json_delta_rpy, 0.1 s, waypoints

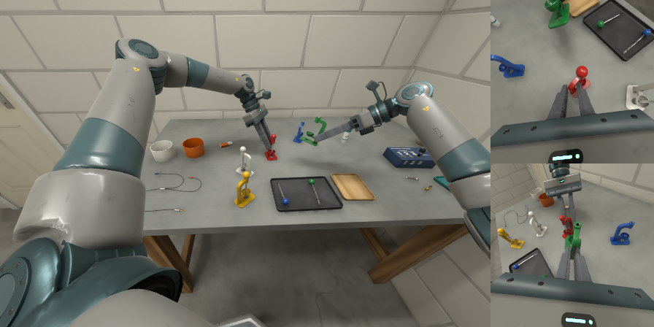R 725 109 976, -13 76 -64, 96 -8 -28, 9. L 702 292 897, 5 -50 -86, -99 -11 0, 22. Camera 129 48 1285, 65 42 -63, 54 -84 0

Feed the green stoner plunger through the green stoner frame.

{"right": {"position": {"x": -1.1, "y": 0.0, "z": 1.0}, "rotation": {"roll": 0.6, "pitch": 0.4, "yaw": 0.6}, "grip": 0.00}, "left": {"position": {"x": 0.0, "y": -0.2, "z": 1.0}}}
